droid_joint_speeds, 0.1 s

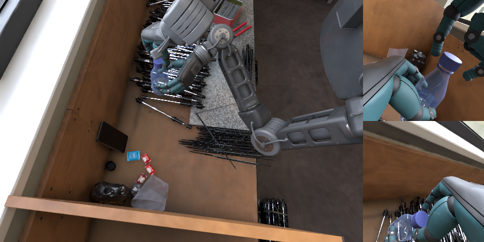R joints 102 -8 -92 64 -112 105 -72, 575 92 293, -1 1 -100, 74 -67 -2, 27, tips 15 18 125, 15 76 126, 7 44 74, -10 40 66. L joints 26 0 -45 103 -53 -106 135, 575 95 202, 88 5 -47, 5 -100 0, 42, tips 17 -17 124, 21 -74 125, 5 -74 126, -12 -71 122. Torso joints 286. Base. Camera 468 478 775, 4 -39 -92, -99 -11 0

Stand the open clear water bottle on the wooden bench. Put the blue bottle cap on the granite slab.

[0.00, 0.01, 0.00, 0.01, 0.00, 0.00, 0.00, 0.80, 0.000, 0.000, 0.000, 0.000, 0.000, 0.000, 0.000, 0.000, 0.000, 0.000, 0.000, 0.000, 0.00, -0.01, 0.00, -0.01, 0.00, 0.00, 0.00, 0.72, 0.000, 0.000, 0.000, 0.000, 0.000, 0.000, 0.000, 0.000, 0.000, 0.000, 0.000, 0.000, 0.000, 0.000, 0.000, 0.00]
